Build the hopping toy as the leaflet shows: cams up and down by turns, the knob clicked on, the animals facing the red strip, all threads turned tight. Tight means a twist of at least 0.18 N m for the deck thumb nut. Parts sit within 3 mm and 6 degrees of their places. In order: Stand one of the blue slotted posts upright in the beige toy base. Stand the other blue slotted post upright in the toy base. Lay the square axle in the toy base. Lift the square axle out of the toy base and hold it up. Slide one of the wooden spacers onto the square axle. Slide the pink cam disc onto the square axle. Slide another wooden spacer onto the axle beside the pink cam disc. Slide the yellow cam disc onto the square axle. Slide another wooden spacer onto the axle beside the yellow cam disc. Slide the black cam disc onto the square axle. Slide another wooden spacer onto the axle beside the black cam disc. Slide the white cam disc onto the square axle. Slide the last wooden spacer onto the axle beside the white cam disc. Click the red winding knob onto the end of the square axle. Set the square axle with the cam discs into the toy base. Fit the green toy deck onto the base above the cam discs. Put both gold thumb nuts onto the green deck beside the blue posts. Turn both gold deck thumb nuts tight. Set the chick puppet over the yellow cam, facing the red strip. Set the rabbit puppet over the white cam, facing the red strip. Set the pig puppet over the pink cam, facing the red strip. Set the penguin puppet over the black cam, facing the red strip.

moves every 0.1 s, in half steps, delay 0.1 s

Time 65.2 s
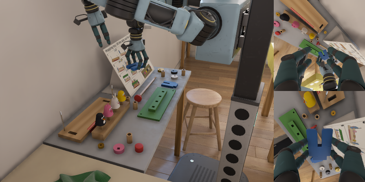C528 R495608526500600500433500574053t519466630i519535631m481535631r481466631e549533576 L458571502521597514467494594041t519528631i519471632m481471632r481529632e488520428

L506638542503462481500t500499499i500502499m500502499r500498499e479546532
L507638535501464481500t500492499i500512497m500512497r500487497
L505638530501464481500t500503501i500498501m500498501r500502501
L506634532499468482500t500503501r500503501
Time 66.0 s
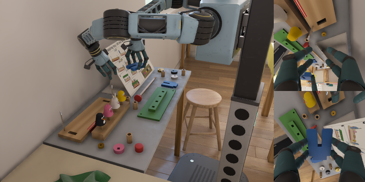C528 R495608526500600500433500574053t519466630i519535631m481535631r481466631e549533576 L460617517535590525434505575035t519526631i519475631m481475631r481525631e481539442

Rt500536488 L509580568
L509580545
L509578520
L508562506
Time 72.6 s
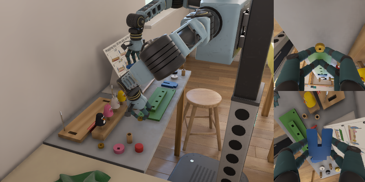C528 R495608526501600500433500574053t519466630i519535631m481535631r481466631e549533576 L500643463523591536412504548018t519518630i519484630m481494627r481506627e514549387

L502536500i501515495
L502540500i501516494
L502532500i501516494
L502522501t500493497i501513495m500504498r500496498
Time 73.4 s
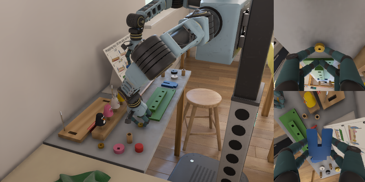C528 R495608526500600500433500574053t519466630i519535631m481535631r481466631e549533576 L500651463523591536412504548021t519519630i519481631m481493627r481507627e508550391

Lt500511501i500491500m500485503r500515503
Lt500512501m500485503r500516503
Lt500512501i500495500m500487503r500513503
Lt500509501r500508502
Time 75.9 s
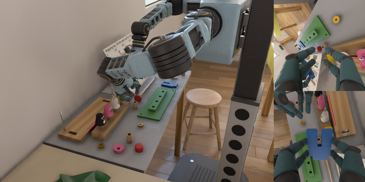C528 R491612499482592464417505555053t519466630i519535631m481535631r481466631e549544576 L487616469532573560429560464023t519521631i519481631m481481631r481519631e518547384

R491504430473484525500 L474442504497452445500
R495500462484492517500e498520492 L486466503498474469500
Re500504498 L497484503500488485500
hold
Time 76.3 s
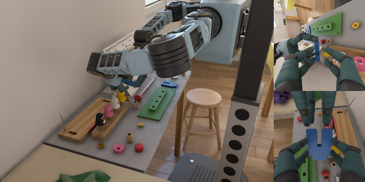C528 R488614485473580446411500545053t519466631i519535631m481535631r481466631e548551574 L481604470535563570470578445025t519521631i519479631m481479631r481520631e518546385

hold
hold
R504500499
hold
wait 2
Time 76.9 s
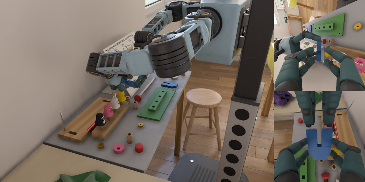C528 R488614484472578445410500544053t519466631i519535631m481535631r481466631e548551574 L481604471535562571472579445025t519521631i519479631m481479631r481521631e518547385

L506504509
L510512516498500500500
R502498501 L515520525
L516522531497500503500
L516522531
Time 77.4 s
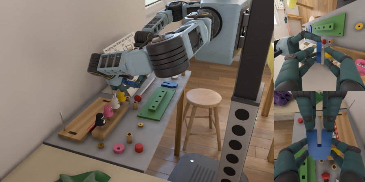C528 R488614484472579445410500544053t519466631i519535631m481535631r481466631e548551574 L482606473535562570472578444025t519521631i519479631m481479631r481521631e517547385

L515518527t500495500i500505500m500505500r500495500
L510512516
Lt500495500i500505500m500506500r500495500
Lt500495500i500505500m500506500r500495500
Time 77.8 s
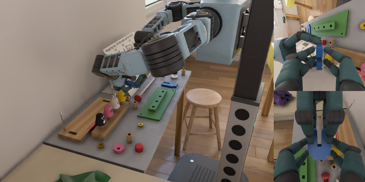C528 R488614485472578445410500544053t519466631i519535631m481535631r481466631e548551574 L484609477534563569471577443019t519517631i519482631m481482631r481518631e514547387

L504498501t500495500i500505500m500506500r500495500
Lt500495500i500505500m500503500r500495500
Lt500498499i500502499m500503499r500498499
Lt500485493i500522489m500524488r500477489
Lt500472482i500539471m500541470r500460471
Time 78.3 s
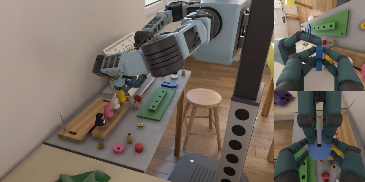C528 R488613485472578445410500544053t519466631i519535631m481535631r481466631e548551574 L484610478534563570471577443009t519512631i519487631m481487631r481513631e514547387

Lt500465474i500547457m500548455r500453456
Rt500528493i500455480m500456481r500544481
Rt500510499i500483497m500483497r500517497 Lt500467476r500454457
Rt500499500i500501500m500501500r500499500
Rt500497500i500503500m500503500r500497500
Rt500496500i500505500m500505500r500496500
Rt500488500i500512500m500512500r500488500
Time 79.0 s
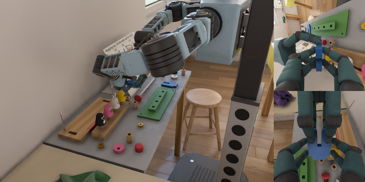C528 R488613484472578444410500544059t519463631i519538631m481538631r481463631e548551574 L484610478534563570471577444006t519511630i519488630m481488631r481511631e514547387

Ri500510500m500510500
Rt500494500i500506500m500506500r500493500
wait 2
R504496501 L502500500
R506488509 L499504496
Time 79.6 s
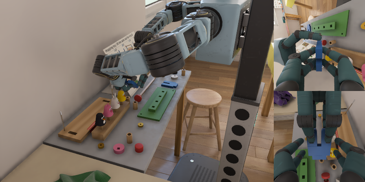C528 R488613485472578445410500544078t519453631i519547631m481547631r481453631e548551574 L484610478534563570471577443006t519511630i519488630m481488631r481511631e514547387

R511476518 L496508491498500500500
R521464536500502498500 L480504486493500504500
R534460551500506494500 L459492484485498508500
R552482574503522479500 L428470483472498513500
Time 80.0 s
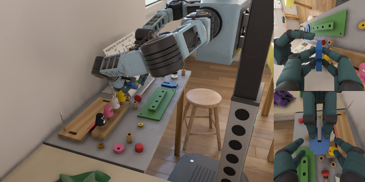C528 R490610487472579445411500545078t519453631i519547631m481547631r481453631e549548578 L483611476534564569471577442006t519511630i519488630m481488631r481511631e514547387

R568512588506540466500 L402454481463498518500
R579540600508552457500 L385462475455496519500
R582550603509558454500 L376482465453496520500t499468477
R584554605511560454500 L377508455454496522500
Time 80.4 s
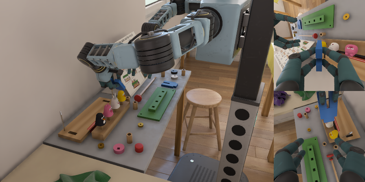C528 R499610502475584452422512562078t519453631i519547631m481547631r481453631e556543588 L467606472527579555466561429006t519511630i519488630m481488631r481511631e508546391

R584556605514562455500e542482543 L382528449454496522500
R584556603514564459500 L389548443454496524500
R584556605515566463500 L396560440453496524500
R586556604516566465500 L406572437453496524500
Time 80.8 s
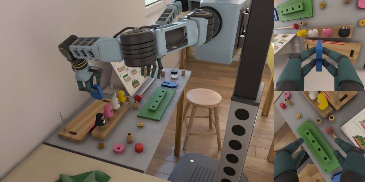C528 R513620520483592466455523586078t519453631i519547631m481547631r481453631e564541597 L446610463516593532462536415006t518511630i519488630m481488631r481511631e498545400

R586556604518566466500 L416574439454496524500e460504555
R584556605519568470500e545500530 L436564450464496519500e470506547
R584556605522568474500 L455546462473498515500
R584556603523568476500 L478524477
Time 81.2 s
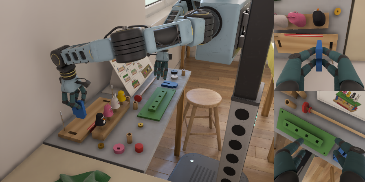C528 R528630539490598481497519598078t519453631i519547631m481547631r481453631e573541604 L430623452504600507461508408006t518511630i519488630m481488631r481511631e491547410

R580554597522566480500e555530529
R566544580519554485500e550534527 L500502498497500503500
R550532560516540490500e544536518
R529518534511522493500
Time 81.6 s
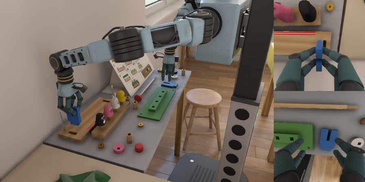C528 R541639556497600495536505593078t519453631i519547631m481547631r481453631e583544610 L427626449501600500461501408006t518511630i519488630m481488631r481511631e490547412

L502498500
hold
hold
hold
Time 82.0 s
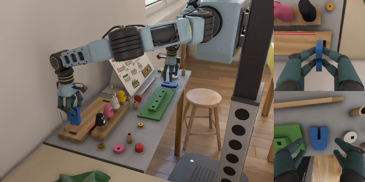C528 R544641560500600500545500589078t519453631i519547631m481547631r481453631e586547611 L427626449500600500461500408006t518511630i519488630m481488631r481511631e490547412

hold
R502500501 Lt500468478m500547455
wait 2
L500502494
L497506488502500501500
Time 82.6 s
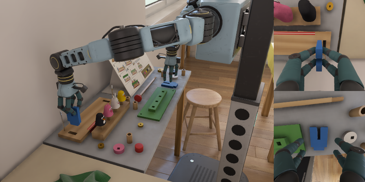C528 R544641560500600500545500589078t519453631i519547631m481547631r481453631e586547611 L427626449500600500461500408006t519511630i519488630m481488631r481511631e490547412

L492514477
L488518470504502501500
L489522474
L494522483
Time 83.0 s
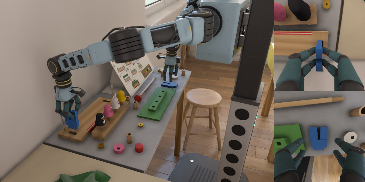C528 R544641560500600500545500589078t519453631i519547631m481547631r481453631e586547611 L425629445500600502461502408006t519511630i519488630m481488631r481511631e490548412

L500522492
L501522498
L504526501
L502526501
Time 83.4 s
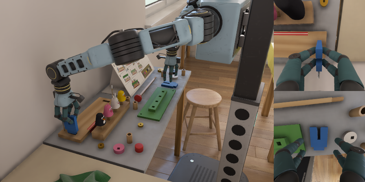C528 R544641560500600500545500589078t519453631i519547631m481547631r481453631e586547611 L424634443500600502460502408006t519511630i519488630m481488631r481511631e490550413

L502522501
L502514501
hold
L504502499
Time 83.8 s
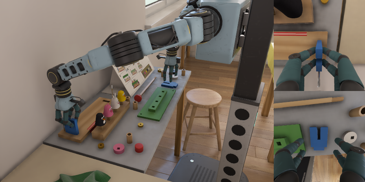C528 R544641560500600500545500589078t519453631i519547631m481547631r481453631e586547611 L424638443500600502460502408006t519511630i519488630m481488631r481511631e489551414

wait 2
L506500499500498500500
L508500498500496500500
L514500497500494500500
L519500493500492500500
